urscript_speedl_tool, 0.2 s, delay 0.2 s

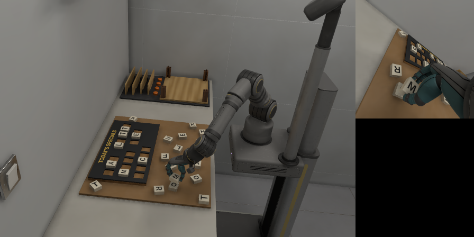R 47 860 978, 1 100 0, -84 1 54, 34, tips 13 15 105, 18 62 105, 3 62 105. Base. Camera 939, 3 52 86, 100 -6 0

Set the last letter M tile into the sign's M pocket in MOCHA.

speedl(in_tool([0.005, 0.251, 0.020, -0.03, 0.02, -0.79]), a=5)
rq_move(193)
set_thumb([0.000, 0.000, 0.000])
set_index([0.000, 0.000, 0.000])
set_middle([0.000, 0.000, 0.000])
set_base([0.000, 0.000, 0.00])
